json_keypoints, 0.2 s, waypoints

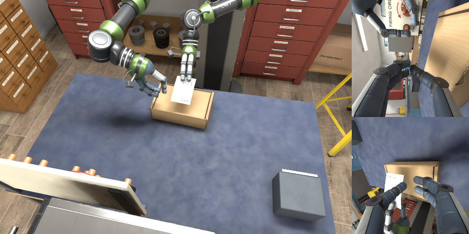R 589 -119 147, 0 49 -87, 0 -87 -49, 14, tips 0 -16 145, 12 15 146, -12 15 146. L 510 -44 142, 99 14 -9, -9 0 -100, 0, tips 0 7 145, 12 -7 146, -12 -7 146. Base. Camera 1080 101 764, -53 -18 -83, -27 96 -4
{"right": {"points": [589.3, -178.6, 250.8, 588.8, -104.5, 154.9, 588.9, -134.1, 138.1], "thumb": [0.0, -16.3, 145.1], "index": [11.5, 14.9, 146.2], "middle": [-11.5, 14.8, 146.3]}, "left": {"points": [392.1, -61.3, 152.9, 509.5, -44.1, 132.3, 511.3, -44.1, 152.2], "thumb": [0.0, 6.6, 144.8], "index": [11.5, -6.5, 146.0], "middle": [-11.5, -6.8, 146.0]}, "base": [0.0, 0.0, 0.000]}

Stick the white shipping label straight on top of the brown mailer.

{"right": {"points": [588.7, -178.9, 249.9, 588.8, -104.6, 154.1, 588.6, -134.4, 137.1], "thumb": [0.0, -16.5, 145.2], "index": [11.5, 15.0, 146.2], "middle": [-11.5, 14.9, 146.3]}, "left": {"points": [389.1, -67.5, 153.9, 506.5, -50.7, 133.1, 508.3, -50.7, 153.0], "thumb": [0.0, -1.7, 140.7], "index": [11.5, -1.4, 144.2], "middle": [-11.5, -1.7, 144.1]}, "base": [0.0, -0.1, 0.000]}
